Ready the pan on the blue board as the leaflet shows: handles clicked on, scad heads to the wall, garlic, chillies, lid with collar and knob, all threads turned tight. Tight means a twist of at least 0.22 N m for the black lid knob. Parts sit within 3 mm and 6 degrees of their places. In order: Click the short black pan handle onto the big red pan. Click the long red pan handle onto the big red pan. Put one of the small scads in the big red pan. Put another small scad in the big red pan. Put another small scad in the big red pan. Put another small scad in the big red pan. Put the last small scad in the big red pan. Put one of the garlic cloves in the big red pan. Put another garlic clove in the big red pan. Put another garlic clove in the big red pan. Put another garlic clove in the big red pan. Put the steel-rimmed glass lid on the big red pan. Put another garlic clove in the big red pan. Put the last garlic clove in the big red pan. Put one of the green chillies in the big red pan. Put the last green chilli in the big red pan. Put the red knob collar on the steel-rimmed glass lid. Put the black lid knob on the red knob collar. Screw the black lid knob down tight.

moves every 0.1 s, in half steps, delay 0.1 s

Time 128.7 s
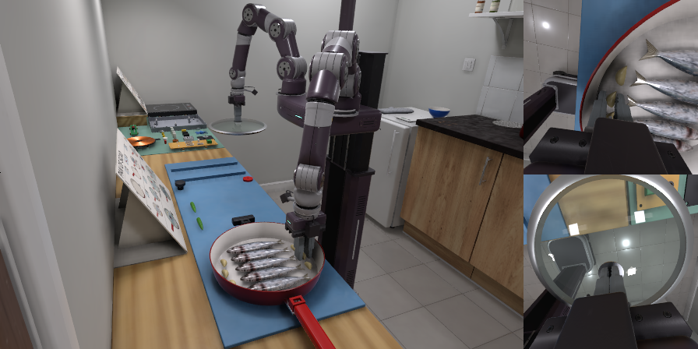C523 R471604670500600500463500593005e492481654 L529640438501600501408501462017e541520468

L502486501
L501474503
L488458511
L470446526
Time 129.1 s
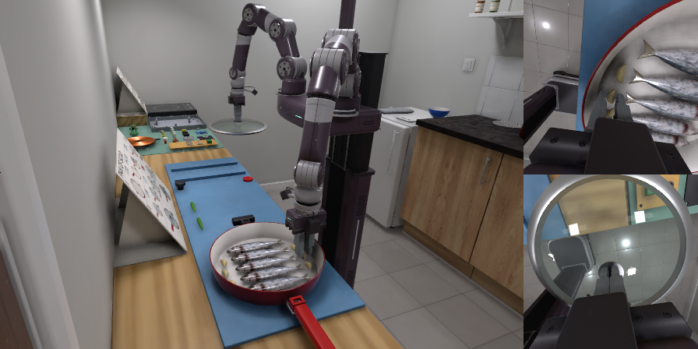C523 R471604670500600500463500593005e492481654 L529636439501600501408501462017e542518469

L437444551
L411452572502502501504
L394470585
L389488588
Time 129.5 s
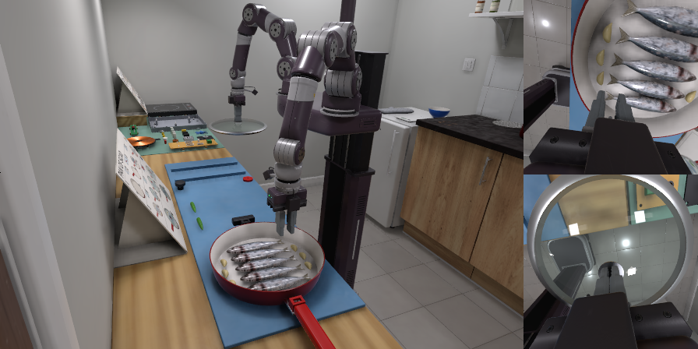C523 R471604670500600500463500593005e492481654 L514626450501600500407501463021e534508476

L387498589
L389500590501500503500
L389500590
L391502591501502503500
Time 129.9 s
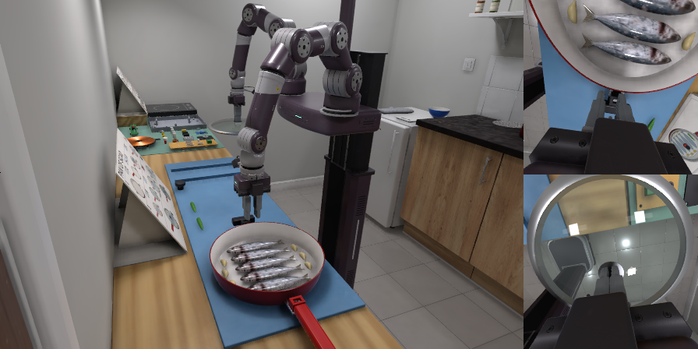C523 R471604670500600500463500593005e492481654 L491625468501600500407501463021e519507489

L389510590
L387518589
L387526587
L390530586
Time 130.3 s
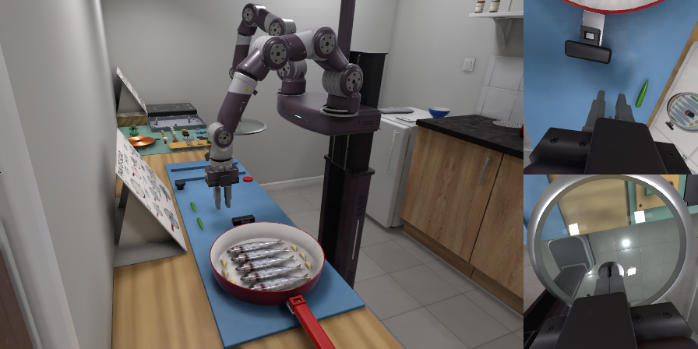C523 R471604670500600500463500593005e492481654 L468628486502600500407501464021e506512502

L392530585501502503500
L403528580
L431522557
L462516534
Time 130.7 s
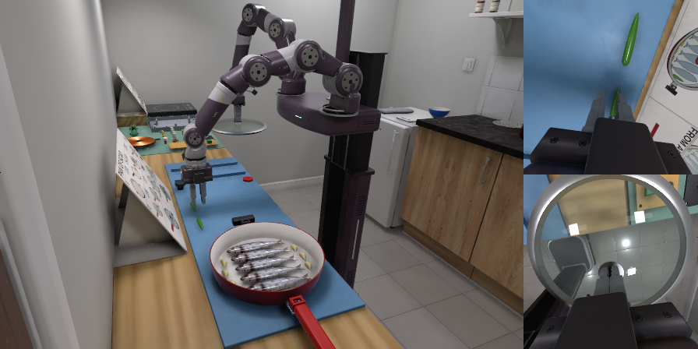C523 R471604670500600500463501593005e492481654 L447634503502600500407502465021e495525513

L485508514
L497502503
hold
hold
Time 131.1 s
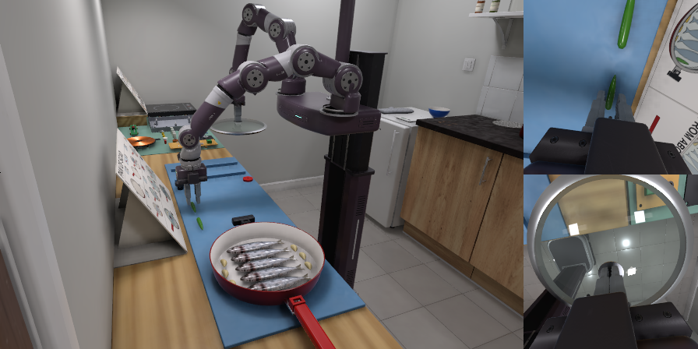C523 R471604670500600500463501593005e492481654 L443636506501600500407501464021e493530516

hold
hold
L503498497
hold
